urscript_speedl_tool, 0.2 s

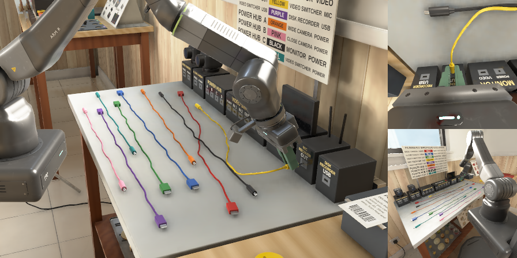R 217 483 927, 43 89 17, -37 0 93, 10. Camera 534, 0 40 92, 100 0 0

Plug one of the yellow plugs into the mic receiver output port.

speedl(in_tool([-0.036, -0.001, 0.018, 0.00, 0.00, 0.00]), a=5)
rq_move(254)
